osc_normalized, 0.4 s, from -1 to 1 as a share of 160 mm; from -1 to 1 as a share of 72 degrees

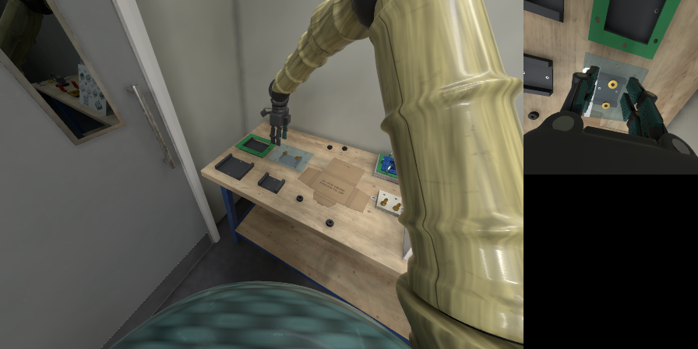R 869 -53 130, 8 -5 -100, 85 -51 9, 48. Base. Camera 133 3 596, 72 3 -70, 4 -100 0

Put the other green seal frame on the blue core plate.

[0.158, 0.565, -0.026, 0.023, 0.040, 0.004, 0.14, 0.000, 0.000, 0.000]
